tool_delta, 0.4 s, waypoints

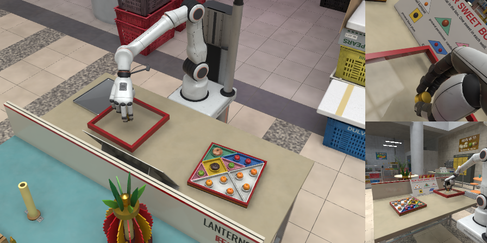R -235 1257 1476, 0 100 1, -3 1 -100, 17, tips 22 47 176, 34 82 177, 9 86 178, -14 60 80, -31 59 72. Base. Camera 1348, 2 66 75, 100 -2 0

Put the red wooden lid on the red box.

R631577484499499495485t502531489i497486495m499483492r500500500l501500501 B500500500
